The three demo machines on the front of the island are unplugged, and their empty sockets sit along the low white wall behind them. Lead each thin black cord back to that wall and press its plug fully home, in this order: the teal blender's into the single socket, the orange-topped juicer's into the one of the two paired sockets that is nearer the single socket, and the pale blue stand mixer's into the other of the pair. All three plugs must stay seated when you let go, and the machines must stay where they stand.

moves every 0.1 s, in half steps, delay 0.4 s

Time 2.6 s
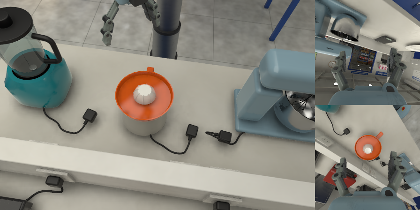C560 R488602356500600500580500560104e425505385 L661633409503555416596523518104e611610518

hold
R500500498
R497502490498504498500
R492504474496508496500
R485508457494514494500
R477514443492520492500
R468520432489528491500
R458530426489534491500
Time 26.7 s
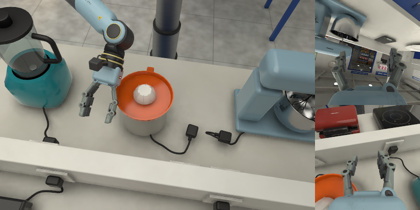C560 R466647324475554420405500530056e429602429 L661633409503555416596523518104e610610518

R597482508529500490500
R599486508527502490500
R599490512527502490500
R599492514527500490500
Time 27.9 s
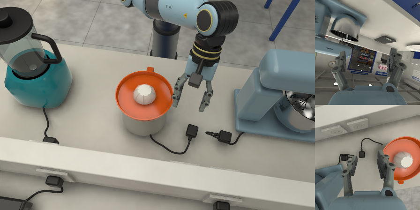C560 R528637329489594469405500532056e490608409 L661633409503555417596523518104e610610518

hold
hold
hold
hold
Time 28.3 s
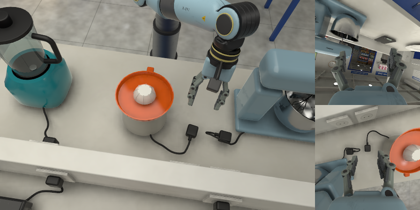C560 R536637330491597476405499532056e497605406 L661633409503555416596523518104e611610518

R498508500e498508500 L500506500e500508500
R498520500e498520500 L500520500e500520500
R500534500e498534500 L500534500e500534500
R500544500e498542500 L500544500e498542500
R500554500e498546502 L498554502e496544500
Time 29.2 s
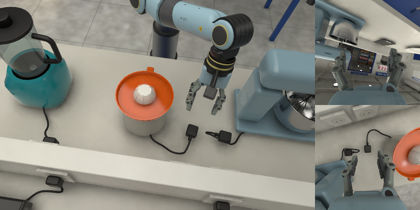C560 R536645330492597476405500532056e497612406 L661642409503555416596523518104e610617518

R500540500e498542500 L500540502e500542500
R498538500e498542500 L500540500e500542500
R498538500e498542498 L498540500e500542500
R500540500e500542500 L498540500e500542500
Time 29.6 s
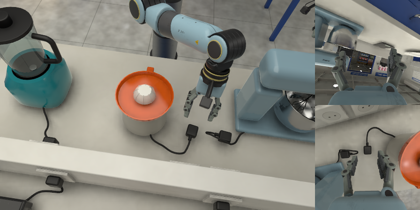C560 R536655330492597476405500532055e497621407 L661652409503555416596523518104e610626518

R500536500e500542498 L500536502e502542502
R500528500e500542496 L500528502e504540502
R500514500e500526498 L500514500e504526502
hold
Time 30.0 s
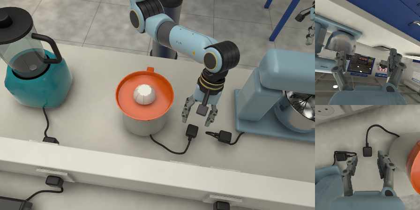C560 R536664330492597476405500532056e496630407 L661661409503555416596523518104e610635518

hold
hold
hold
R500502502
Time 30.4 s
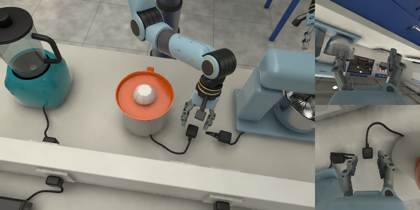C560 R536669330492597476405500532056e497638406 L661666409503555416596523518104e611643518

R498508500
R498518498
R498528496
R498534496
R498536496
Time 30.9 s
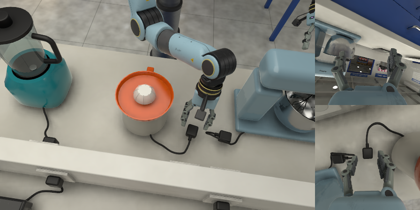C560 R536669330492597476405500532055e497638406 L661666409503555416596523518104e611643518

R498532496
R498522498
R498514500
hold
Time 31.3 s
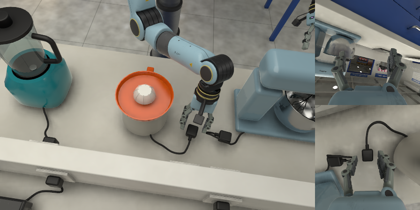C560 R536675329491597476405499532056e496638407 L661666409503555416596523518104e611643518

hold
R500500500500500500464
R500500500
hold
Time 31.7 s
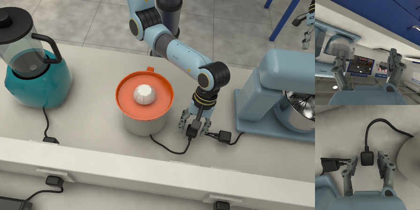C560 R536680329491597476405500532055e496639407 L661666409503555416596523518104e611643518

hold
hold
hold
hold
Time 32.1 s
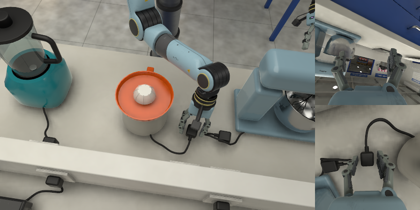C560 R536681329491597476405500532047e496639407 L661666409503555416596523518104e611643518

hold
R500490500500500498500
R500482500500502498500
R500476500496510494500
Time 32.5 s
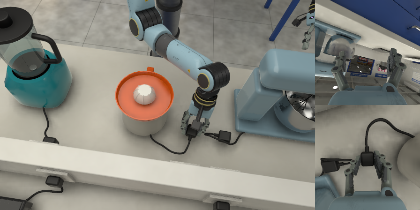C560 R536681329491597476405500532035e496639407 L661666409503555416596523518104e611643518

R500472498493518490500
R500472498491524488500
R500478498489528487500
R502482500489532485500
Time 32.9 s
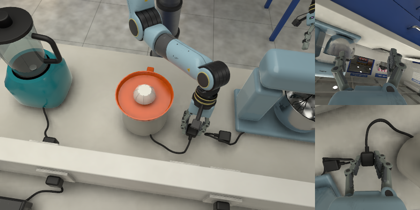C560 R536679329492597476406500533035e495639407 L661666409503555416596523518104e611643518

R502482500489532483500
R504480498487532483500
R504482498487532483500
R506482498489532483500
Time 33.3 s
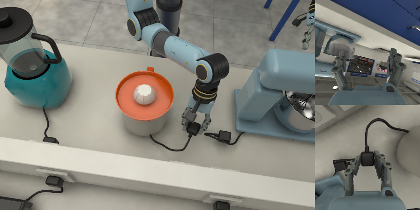C560 R536673328496595471413511548035e494640408 L661666409503555416596523518104e611643518

R506482498489532483500
R506482498489532483500
R506484498489532483500
R508484498489530483500
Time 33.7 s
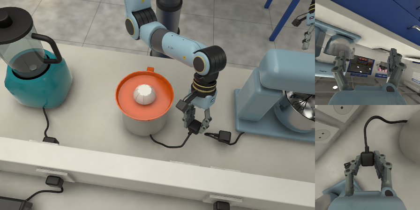C560 R537670328500593462429527565035e492642411 L661666409503555416596523518104e611643518

R510484497489530481500
R512484497489532481500
R512488497489532481500
R512488497489530481500
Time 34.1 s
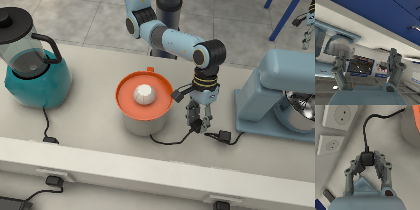C560 R538666327502589454451541577035e492643414 L661666409503555416596523518104e611643518

R510488497489530479500
R510486497489530479500
R510488497489528479500
R508490496489528479500
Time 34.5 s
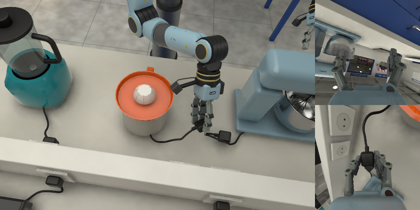C560 R541663326503584446477553582035e494644417 L661666409503555416596523518104e611643518

R506492496487530479500
R506494496487528479500
R506494494489528477500
R502494492489528477500
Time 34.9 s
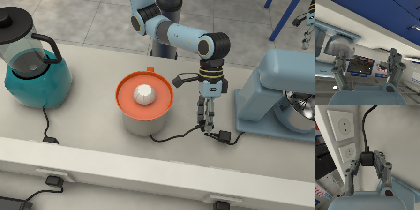C560 R543661325503579438503561579035e496645420 L661666409503555416596523518104e611643518

R500496492489526477500
R498498492486526475500
R496498492486526475500
R493500490486524475500
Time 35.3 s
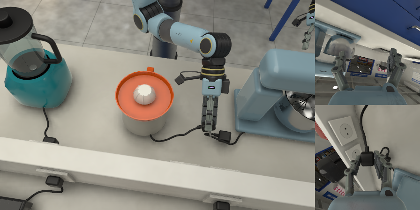C560 R544659324502572431530566569035e498645424 L661666409503555416596523518104e611643518

R491500488486524473500
R489502489486524473500
R487504489486524473500
R483506487486522473500
